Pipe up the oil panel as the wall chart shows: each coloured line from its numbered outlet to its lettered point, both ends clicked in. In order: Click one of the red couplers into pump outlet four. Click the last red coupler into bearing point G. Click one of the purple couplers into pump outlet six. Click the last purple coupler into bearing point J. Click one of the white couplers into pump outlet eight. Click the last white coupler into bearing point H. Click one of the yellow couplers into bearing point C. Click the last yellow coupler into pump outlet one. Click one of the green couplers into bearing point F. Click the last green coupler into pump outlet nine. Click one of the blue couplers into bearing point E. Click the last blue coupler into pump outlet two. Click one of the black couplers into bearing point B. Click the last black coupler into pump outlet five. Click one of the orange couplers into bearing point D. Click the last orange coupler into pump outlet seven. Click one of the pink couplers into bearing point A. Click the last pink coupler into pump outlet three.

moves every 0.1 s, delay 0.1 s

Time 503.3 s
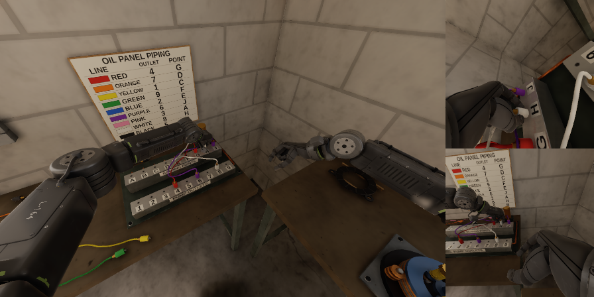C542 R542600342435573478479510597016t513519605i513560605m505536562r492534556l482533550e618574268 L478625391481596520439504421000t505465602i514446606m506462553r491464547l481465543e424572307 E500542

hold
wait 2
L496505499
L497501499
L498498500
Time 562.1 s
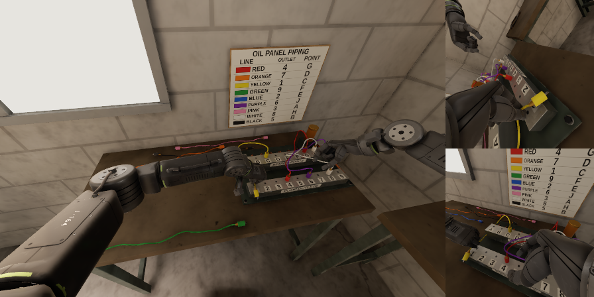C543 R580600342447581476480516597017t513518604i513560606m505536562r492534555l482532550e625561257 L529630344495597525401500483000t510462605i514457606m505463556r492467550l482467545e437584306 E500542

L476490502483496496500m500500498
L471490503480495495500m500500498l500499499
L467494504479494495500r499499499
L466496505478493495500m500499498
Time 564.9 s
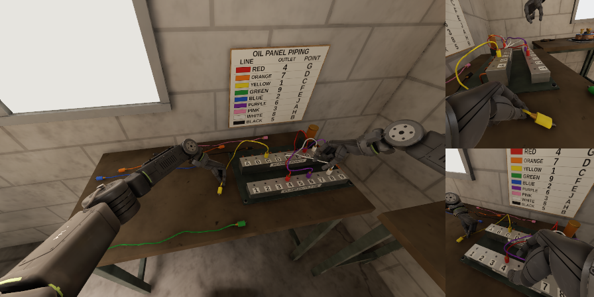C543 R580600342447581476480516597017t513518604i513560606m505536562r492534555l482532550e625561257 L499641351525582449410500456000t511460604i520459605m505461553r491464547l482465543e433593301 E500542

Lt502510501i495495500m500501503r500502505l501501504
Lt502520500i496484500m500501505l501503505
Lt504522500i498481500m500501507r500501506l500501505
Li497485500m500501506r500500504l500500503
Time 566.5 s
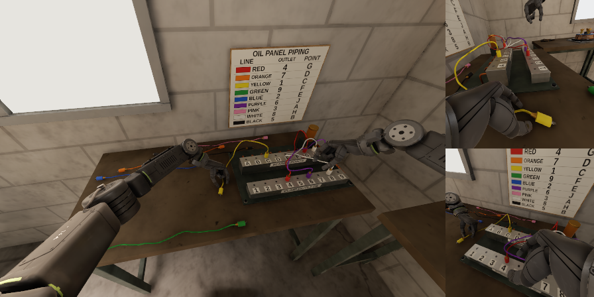C543 R580600342447581476480516597017t513518604i513560606m505536562r492534555l482532550e625561257 L499641351525582449410500456017t513481605i513440605m505464562r492466555l482467550e433593301 E500542

L497486499499505499500
L495482499498511499500e514482512
L495481498496517499500e528474516
L497485497496517499500e532469518
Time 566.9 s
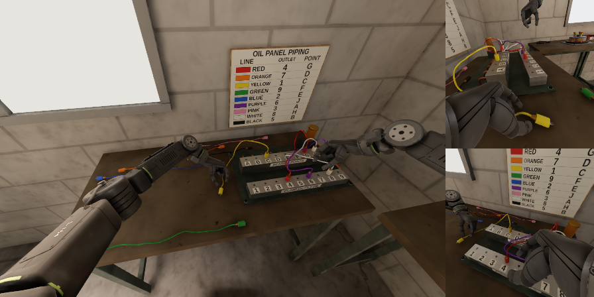C543 R580600342447581476480516597017t513518604i513560606m505536562r492534555l482532550e626561257 L498637351520581444406500466017t513481605i513440605m505464562r492466555l482467550e436588304 E500542

L497489498497513499500e529469516
L499494494497510499500e526469514
L496494497499507500500e526469512
L495494501500504500500e523476506
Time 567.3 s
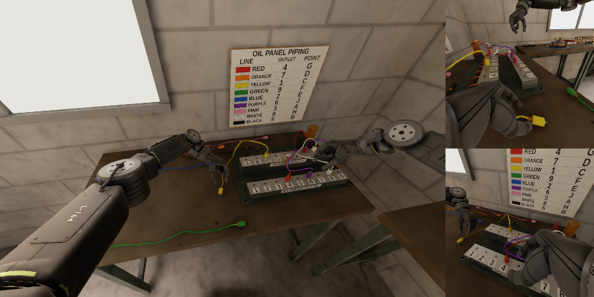C543 R580600342447581476480516597017t513518604i513560606m505536562r492534555l482532550e625561256 L498634350513578439402500480017t513481605i513440605m505464562r492466555l482467550e444578308 E500542

L494494503e516486504
hold
hold
hold
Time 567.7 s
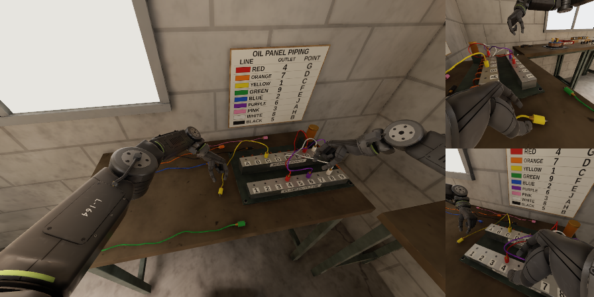C543 R580600342447581476480516597017t513518604i513560606m505536562r492534555l482532550e625561256 L496633351512579439402500481017t513481605i513440605m505464562r492466555l482467550e447574309 E500542

hold
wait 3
L499499497
L499499496
hold
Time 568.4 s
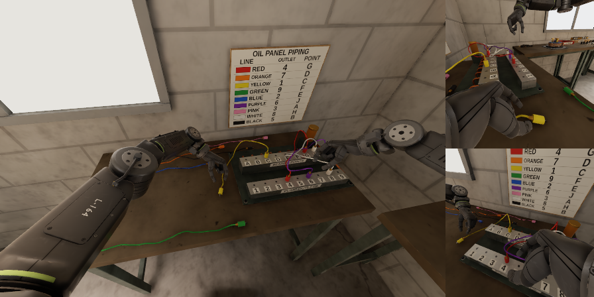C543 R580600342447581476480516597017t513518604i513560606m505536562r492534555l482532550e625561256 L496633351512578439402500481017t513481605i513440605m505464562r492466555l482467550e447574309 E500542

hold
hold
R497499499500499500500 L498497497
R486498501502494499500 L494486492501499500500
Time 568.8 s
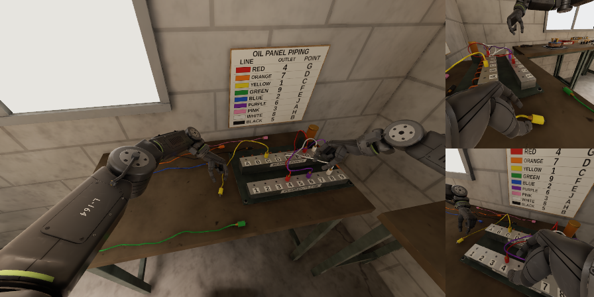C543 R580600342447581476480516597017t513518604i513560606m505536562r492534555l482532550e625561257 L496633351512578439402500481017t513481605i513440605m505464562r492466555l482467550e446573309 E500542

R472497503505488498500 L488471485503498500500e446473500
R453495506507483496500 L477455477507497500500e421466493
R438494507508482495500 L466445471511496500500e409468480
R429493508508482495500 L453444469517497502500e409471469
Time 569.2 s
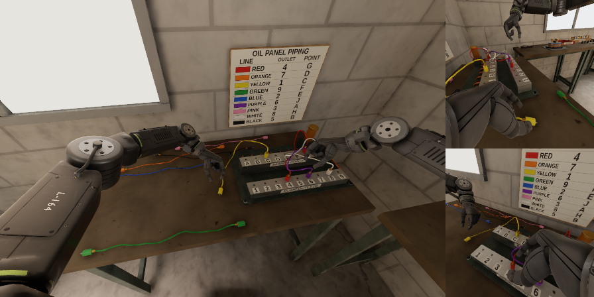C543 R568599344454584473465511593017t513518604i513560606m505536562r492534555l482532550e622562264 L490622345513582444402500478017t513481605i513440605m505464562r492466555l482467550e423563307 E500542

R425493508508483495500 L443449470522498503500
R424493509508484497500 L434459473526499504500
R424492508508484498500e469502546 L429467476527499505500
R424492508507484500500e465501546 L425473480524495505500
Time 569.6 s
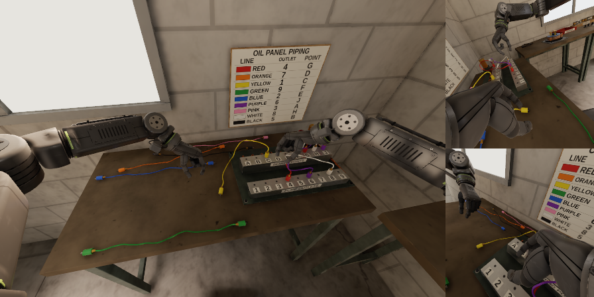C543 R543597347463589473448505585017t513518604i513560606m505536562r492534555l482532550e615564278 L471607337510595469403503476017t513481605i513440605m505464562r492466555l482467550e396553292 E500542

R424492507506484501500 L423476486520490503500
R424492507505485503500 L427477495511481498500
R425491507504485504500 L434478504502474493500
R425491507503485506500 L446482511494470488500
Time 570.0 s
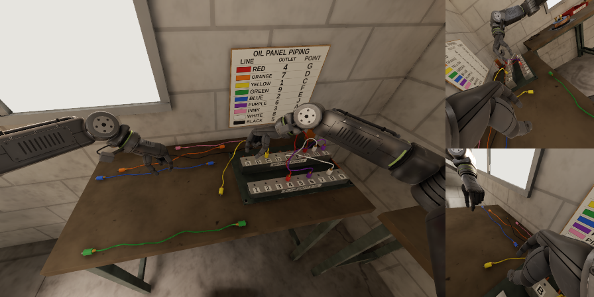C542 R518595350467590471433499574017t513518604i513560606m505536562r492534555l482532550e602565293 L447600336515598487409508459017t513481605i513440605m505464562r492466555l482467550e380552271 E500542

R426492506502484507500e446506535 L458486514490469485500e487503474
R429496506501484508500e443508531 L468492515490469483500e490503478
R434501505501483508500e442509526 L473498513493469483500
R447510503502484508500 L480507509498470486500
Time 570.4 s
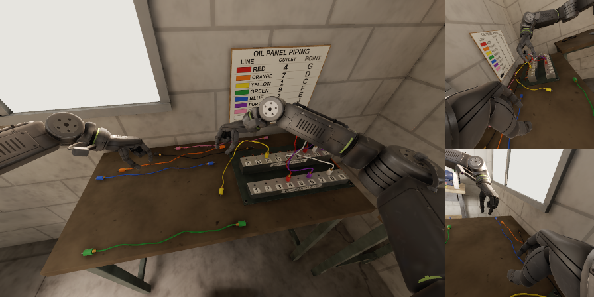C543 R494593352466587466420492560017t513518604i513560606m505536562r492534555l482532550e583567304 L435597340537592487432517429017t513481605i513440605m505464562r492466555l482467550e376553262 E500542

R463517501502485507500 L486514505501473491500
R481515500 L493513502502481495500
R493509500501495502500 L498507500
hold
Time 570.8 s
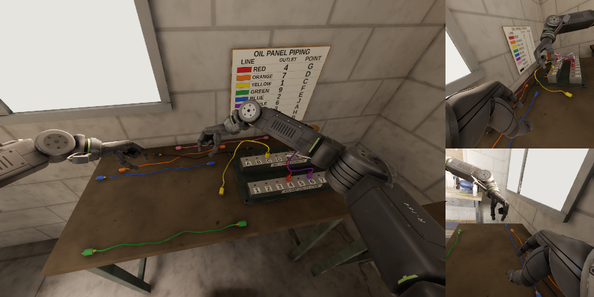C543 R485598353466586462414487549017t513518604i513560606m505536562r492534555l482532550e573572307 L432600343547588498453523415017t513481605i513440605m505464562r492466555l482467550e374556256 E500542

R501500499
hold
hold
hold
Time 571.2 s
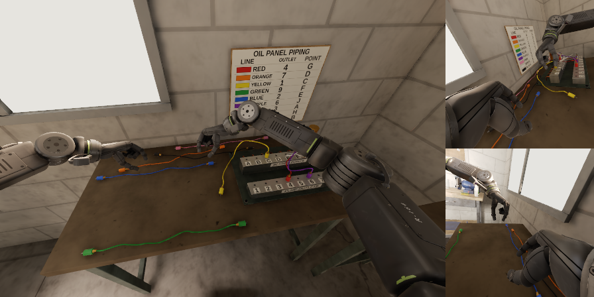C543 R484598353466586462413487548017t513518604i513560606m505536562r492534555l482532550e572572307 L431601342547588499454523414017t513481605i513440605m505464562r492466555l482467550e373556255 E500542

hold
R503499499 L503499500
R504499499
L503499500
hold
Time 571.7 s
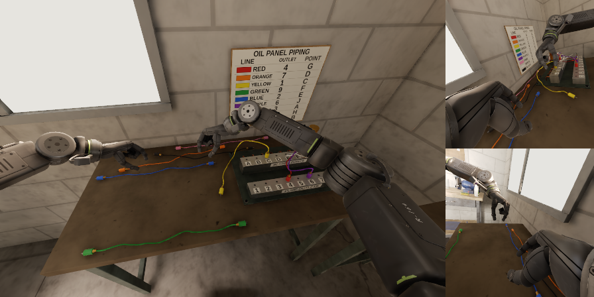C543 R485598353466586462414487548017t513518604i513560606m505536562r492534555l482532550e573572307 L432601343547588498454523414017t513481605i513440605m505464562r492466555l482467550e374556256 E500542

hold
hold
B500499501
B500492507
B500480517
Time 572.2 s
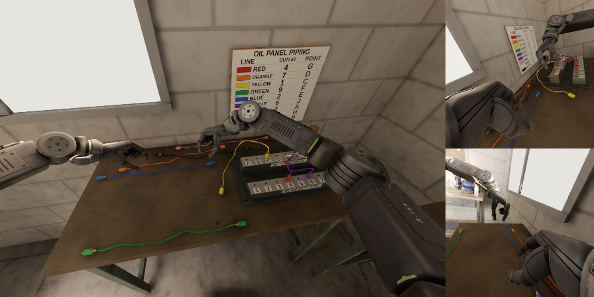C543 R485598353466586462413487548017t513518604i513560606m505536562r492534555l482532550e574572307 L432601343547588498454523414017t513481605i513440605m505464562r492466555l482467550e374556256 E500542

B501467528
B502455537
R505499499 B502446544
B502440550
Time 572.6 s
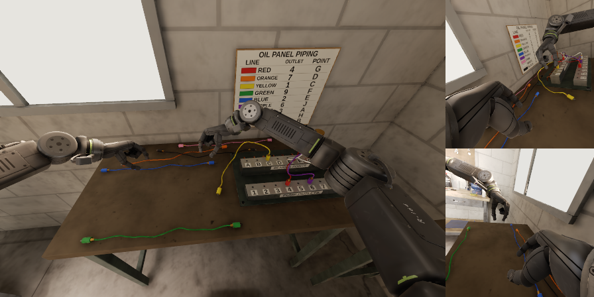C542 R486598353466586462414487548017t513518604i513560606m505536562r492534555l482532550e574572307 L433600343547588498454523414017t513481605i513440605m505464562r492466555l482467550e374556256 E500542

B503437553
L499500499 B503437553
B503440550
B503446545
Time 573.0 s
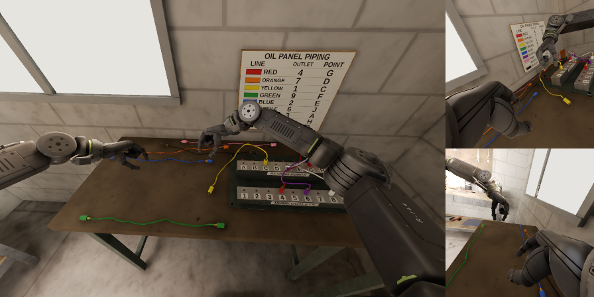C542 R485598353466586462414487548017t513518604i513560606m505536562r492534555l482532550e571572306 L432601343547588499454523414017t513481605i513440605m505464562r492466555l482467550e371556259 E500542

B502455537
B501467528
B500479518
hold
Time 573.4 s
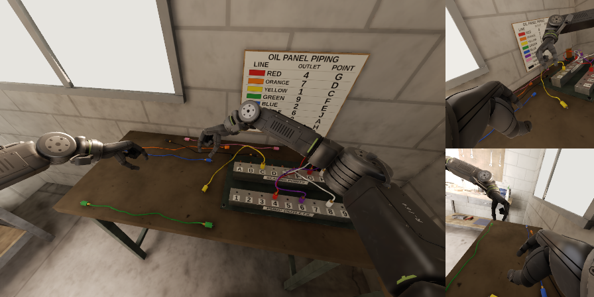C543 R484598353465586462414486548017t513518604i513560606m505536562r492534555l482532550e571572307 L431600343547588499454523414017t513481605i513440605m505464562r492466555l482467550e372556256 E500542

hold
hold
hold
hold
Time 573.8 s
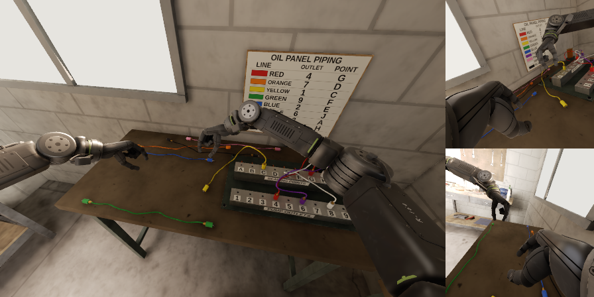C543 R485598353466586462413487548017t513518604i513560606m505536562r492534555l482532550e574572307 L432601343547588498454523414017t513481605i513440605m505464562r492466555l482467550e374556256 E500542

hold
hold
hold
R500502499
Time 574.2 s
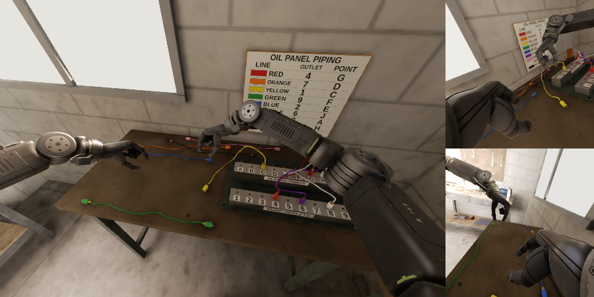C543 R485598353466586462414487548017t513518604i513560606m505536562r492534555l482532550e573572307 L432601343547588498454523414017t513481605i513440605m505464562r492466555l482467550e373556256 E500542

R501513500499500498500
R502528501499501495500
R502545502498501493500
R503556504498501492500
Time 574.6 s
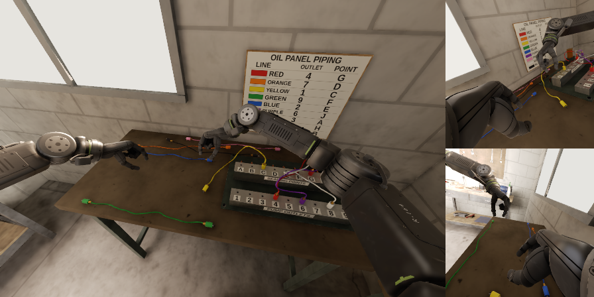C543 R485603354468587462413490549017t513518604i513560606m505536562r492534555l482532550e572573307 L432601343547588498454523414017t513481605i513440605m505464562r492466555l482467550e374556256 E500542

R503556503498501492500
R503550500499501493500e485515500
R502539497499501494500e489510499
R500529495e492508499
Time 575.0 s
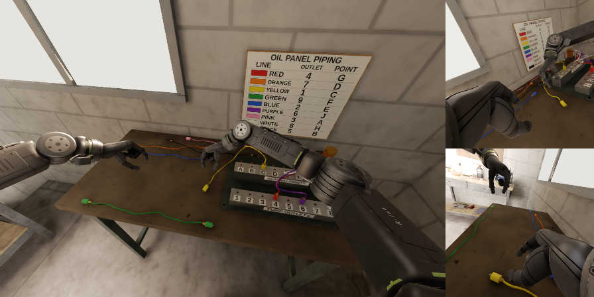C543 R486623354476588459413500550017t513518604i513560606m505536562r492534555l482532550e567580306 L432601343547588498454523414017t513481605i513440605m505464562r492466555l482467550e374556256 E500542

R499521494500500497500
R499515495
R499509496
hold
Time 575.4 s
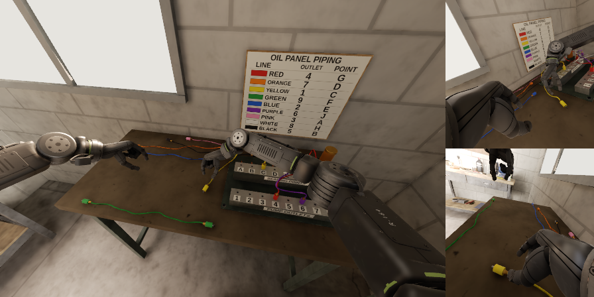C543 R486629353479589459413502550017t513518604i513560606m505536562r492534555l482532550e565582306 L432601343547588498454523414017t513481605i513440605m505464562r492466555l482467550e374556256 E500542

hold
hold
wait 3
R501509495497502502500t500501500i500497499
R500519491495504504500t500505499i500493498m500500499l501501499
